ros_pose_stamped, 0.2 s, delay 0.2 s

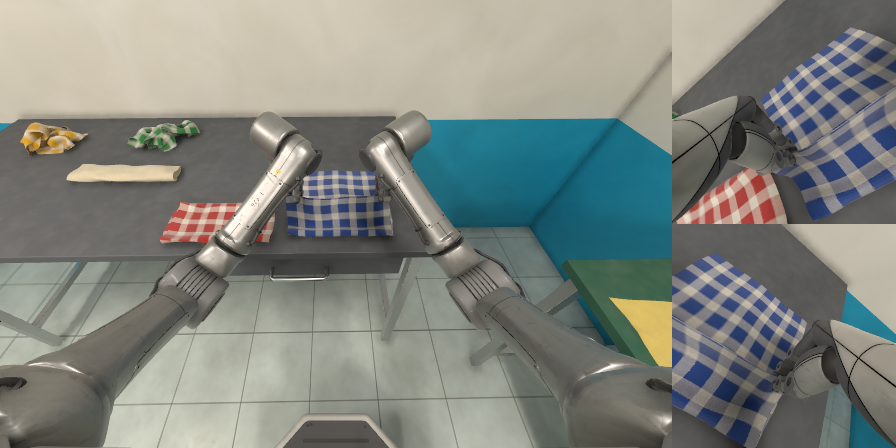R 697 -126 879, -20 0 -98, 98 2 -20, 0, tips 17 42 135, 24 54 136, 7 56 137, -12 51 131. L 692 110 878, -20 0 -98, -98 -1 20, 0, tips 17 -43 135, 26 -55 136, 6 -54 137, -11 -51 132. Base. Head 0 48. Camera 136 0 1387, 67 0 -75, 0 -100 0
right_pose: {position: {x: 0.6971, y: -0.1262, z: 0.8786}, orientation: {x: -0.697, y: -0.710, z: 0.071, w: 0.071}}
right_gripper: {position: 0.0000}
right_thumb: {thumb_x: 0.0170, thumb_y: 0.0421, thumb_z: 0.1354}
right_index: {index_x: 0.0239, index_y: 0.0543, index_z: 0.1357}
right_middle: {middle_x: 0.0075, middle_y: 0.0563, middle_z: 0.1374}
right_ring: {ring_x: -0.0115, ring_y: 0.0512, ring_z: 0.1312}
left_pose: {position: {x: 0.6922, y: 0.1098, z: 0.8780}, orientation: {x: 0.708, y: -0.699, z: -0.073, w: 0.071}}
left_gripper: {position: 0.0000}
left_thumb: {thumb_x: 0.0172, thumb_y: -0.0433, thumb_z: 0.1352}
left_index: {index_x: 0.0258, index_y: -0.0553, index_z: 0.1360}
left_middle: {middle_x: 0.0055, middle_y: -0.0541, middle_z: 0.1366}
left_ring: {ring_x: -0.0112, ring_y: -0.0512, ring_z: 0.1315}
base: {forward: 0.0000, left: 0.0000, turn_left: 0.000}
head: {pan: 0.001, tilt: 0.838}

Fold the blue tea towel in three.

right_pose: {position: {x: 0.7244, y: -0.1269, z: 0.8366}, orientation: {x: -0.692, y: -0.704, z: 0.115, w: 0.115}}
right_thumb: {thumb_x: 0.0200, thumb_y: 0.0677, thumb_z: 0.1254}
right_index: {index_x: 0.0212, index_y: 0.0402, index_z: 0.1300}
right_middle: {middle_x: 0.0060, middle_y: 0.0462, middle_z: 0.1325}
left_pose: {position: {x: 0.7193, y: 0.1122, z: 0.8357}, orientation: {x: 0.702, y: -0.693, z: -0.117, w: 0.114}}
left_thumb: {thumb_x: 0.0201, thumb_y: -0.0677, thumb_z: 0.1253}
left_index: {index_x: 0.0216, index_y: -0.0406, index_z: 0.1300}
left_middle: {middle_x: 0.0061, middle_y: -0.0457, middle_z: 0.1318}
base: {forward: -0.0001, left: 0.0001, turn_left: 0.000}
head: {pan: -0.001, tilt: 0.837}
